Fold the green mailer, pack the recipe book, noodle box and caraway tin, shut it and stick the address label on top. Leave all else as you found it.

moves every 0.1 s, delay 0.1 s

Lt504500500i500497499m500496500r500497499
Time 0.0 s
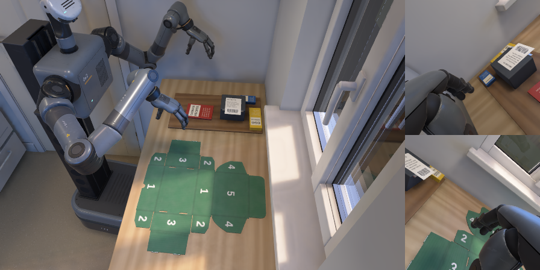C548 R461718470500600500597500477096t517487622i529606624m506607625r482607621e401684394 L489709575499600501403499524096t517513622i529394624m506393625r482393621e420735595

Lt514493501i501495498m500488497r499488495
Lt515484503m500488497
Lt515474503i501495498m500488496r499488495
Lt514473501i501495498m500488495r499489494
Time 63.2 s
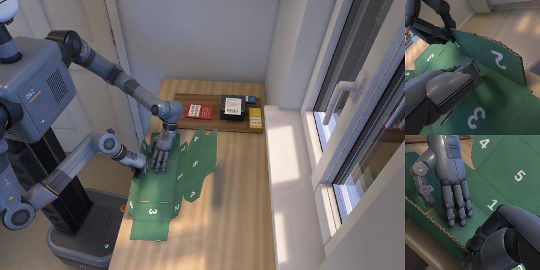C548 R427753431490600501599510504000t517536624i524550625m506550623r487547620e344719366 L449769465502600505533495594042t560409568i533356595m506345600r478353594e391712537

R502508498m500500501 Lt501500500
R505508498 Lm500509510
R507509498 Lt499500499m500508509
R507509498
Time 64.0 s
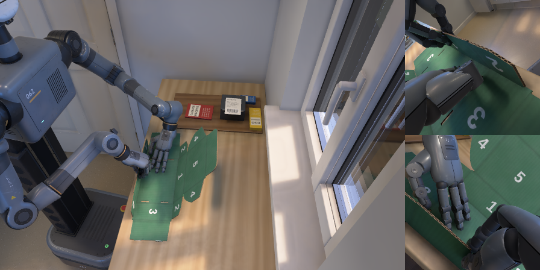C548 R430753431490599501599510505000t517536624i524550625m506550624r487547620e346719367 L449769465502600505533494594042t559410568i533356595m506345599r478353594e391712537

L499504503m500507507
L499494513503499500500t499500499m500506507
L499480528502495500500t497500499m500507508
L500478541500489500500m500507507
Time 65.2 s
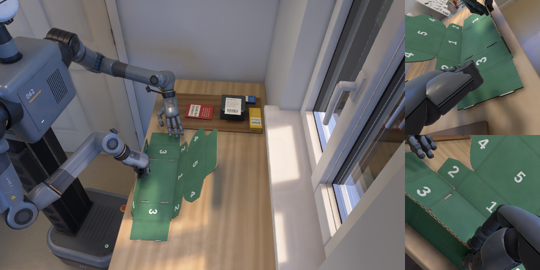C548 R430753431490599501599510505000t517536624i524550625m506550624r487548620e346719367 L458762505499600500464500593041t559410568i533356595m506347602r478353594e368708552

L522515483500491499500t503499501
L516516478t502499500
L514516477501499500500t499500500
L509512479501499500500
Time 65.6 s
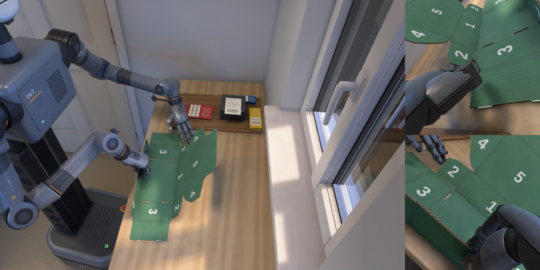C548 R430753431490599501599510505000t517536624i524550625m506550624r487548620e346719367 L465768498500600500457500590040t562409568i533356595m506347602r478353594e373711547

Rt505531485m500499499 L501507482500499500500i500497496
R499509498 L491498488i500497496
Ri499484493r500498499 L482490494t501500500i500497495
L477485493i500497496m500499499
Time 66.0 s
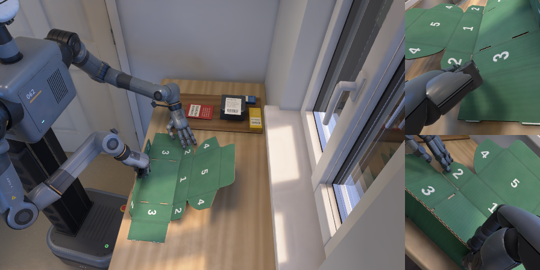C548 R430753431490600501599510504000t517537623i524551625m506550624r487547620e346719367 L463769493500600500454500589042t560410568i534354592m506348602r478353594e374713544

L476485488t499500499i500499498m500497497e480501501
L479488481i500500499
L483490476i500501501m500497496
L484494475t501500500i500499499m500499498
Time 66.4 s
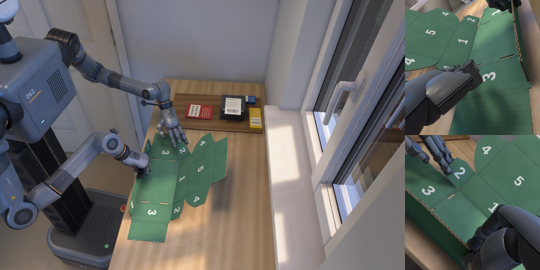C548 R430753431490600501599510504000t517536623i524550625m506550623r487547620e346719367 L454763487500600500454500589042t559409567i534355594m506346600r478353594e365713545

L484498476m500500499
Rm500500501 L484501473t503500501i500497495m500498497
L484502470i500497495m500495494
Rm500495497 L488505469t499500500i500497496m500494494
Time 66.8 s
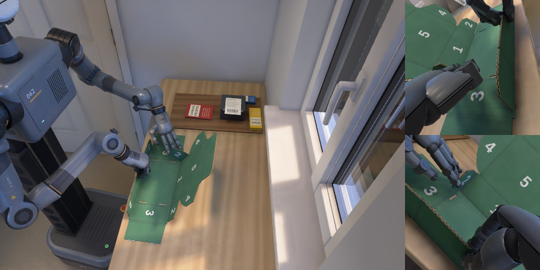C548 R430753431490599501599510504000t517536623i524550625m506550624r488546619e346719367 L447761477500600500453500588041t561409568i534352589m506352606r478353594e361715542

L494508470i500498497m500494494
L501510473500502500500i500501502
Rm500498498 L506512474i499505507
L499507484t501500500m500502502
